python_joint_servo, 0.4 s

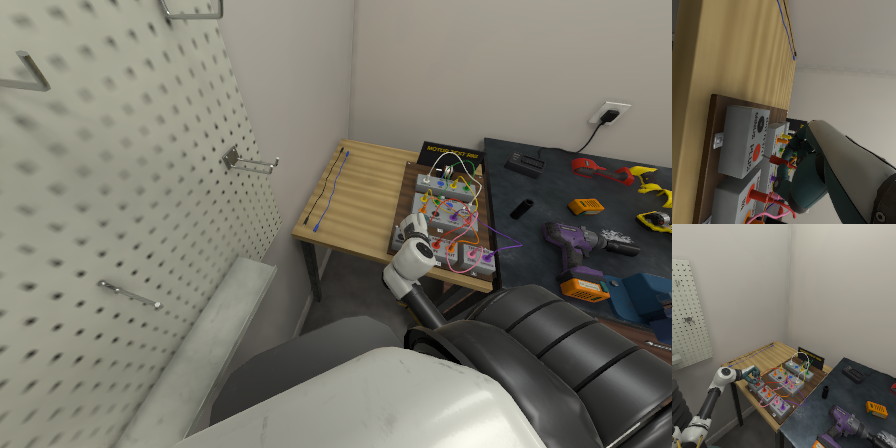R joints -24 19 119 -41 -61 6, 325 -433 87, 3 -81 -59, 100 0 5, 1, tips 18 35 106, 19 56 108, 6 46 62, -10 43 56, -22 42 50. Torso joints 422. Base. Head -22 53. Camera 60 -32 666, 55 -22 -81, -37 -93 0
arm.servo_j([-0.417, 0.328, 2.078, -0.707, -1.060, 0.096])
arm.gripper.move(0.001)
arm.move_thumb(0.018, 0.035, 0.106)
arm.move_index(0.019, 0.056, 0.108)
arm.move_middle(0.006, 0.046, 0.062)
arm.move_ring(-0.010, 0.043, 0.056)
arm.move_little(-0.022, 0.042, 0.050)
torso.move(0.422)
base.move(0.000, 0.000, 0.000)
head.move(-0.382, 0.931)

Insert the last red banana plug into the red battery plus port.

arm.servo_j([-0.415, 0.332, 2.057, -0.711, -1.046, 0.113])
arm.gripper.move(0.000)
arm.move_thumb(0.019, 0.043, 0.103)
arm.move_index(0.020, 0.049, 0.105)
